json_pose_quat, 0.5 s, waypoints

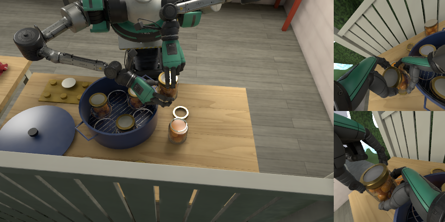R 489 53 161, -21 82 -54, 97 25 0, 76, tips 16 -4 124, 24 88 126, 6 87 125, -10 40 66, -22 40 59. L 482 58 241, -1 0 -100, -100 -5 1, 66, tips 15 -7 125, 23 -87 126, 6 -88 125, -10 -43 56, -22 -42 51. Base. Camera 1079 -38 854, -58 9 -81, 13 99 2
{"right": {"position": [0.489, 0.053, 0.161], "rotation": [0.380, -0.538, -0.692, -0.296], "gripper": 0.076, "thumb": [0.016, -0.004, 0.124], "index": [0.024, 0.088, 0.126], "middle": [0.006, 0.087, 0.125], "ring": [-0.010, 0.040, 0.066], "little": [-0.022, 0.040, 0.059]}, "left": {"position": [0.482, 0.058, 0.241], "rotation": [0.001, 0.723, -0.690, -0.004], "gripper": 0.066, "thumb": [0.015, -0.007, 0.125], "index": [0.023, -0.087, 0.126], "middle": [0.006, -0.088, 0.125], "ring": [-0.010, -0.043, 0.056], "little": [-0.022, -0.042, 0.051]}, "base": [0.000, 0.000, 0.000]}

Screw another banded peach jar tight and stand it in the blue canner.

{"right": {"position": [0.488, 0.054, 0.162], "rotation": [0.380, -0.537, -0.693, -0.296], "gripper": 0.057, "thumb": [0.018, 0.054, 0.113], "index": [0.022, 0.066, 0.124], "middle": [0.006, 0.067, 0.121], "ring": [-0.010, 0.040, 0.061], "little": [-0.021, 0.041, 0.056]}, "left": {"position": [0.483, 0.058, 0.245], "rotation": [0.002, 0.676, -0.737, -0.003], "gripper": 0.052, "thumb": [0.016, -0.043, 0.118], "index": [0.022, -0.070, 0.125], "middle": [0.006, -0.069, 0.121], "ring": [-0.011, -0.042, 0.056], "little": [-0.021, -0.042, 0.052]}, "base": [0.000, -0.001, 0.000]}
